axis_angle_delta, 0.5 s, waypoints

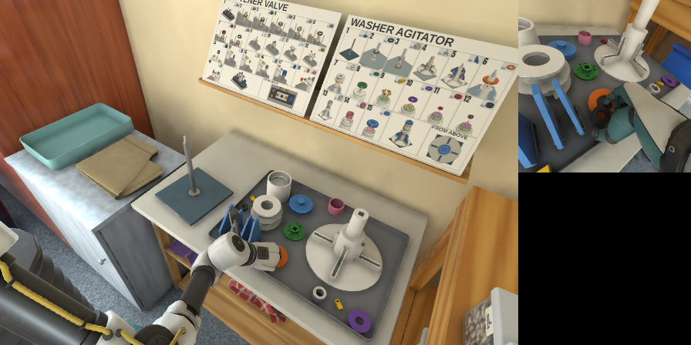R 326 -574 24, 35 7 -93, 17 -99 -1, 37, tips 15 11 124, 15 82 126, 6 44 75, -10 40 66, -21 39 59. Base. Camera -150 -572 820, 73 4 -68, 8 -100 3

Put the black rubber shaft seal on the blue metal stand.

position: 0.0 -0.1 -0.1; rotation: -0.27 -0.74 0.61 0.6; gripper: 2.6; thumb: 0.0 0.8 0.0; index: 0.0 -0.8 0.0; middle: 0.0 0.0 0.0; ring: 0.0 0.1 0.0; little: 0.0 0.0 0.1
base: 0.0 0.0 0.0
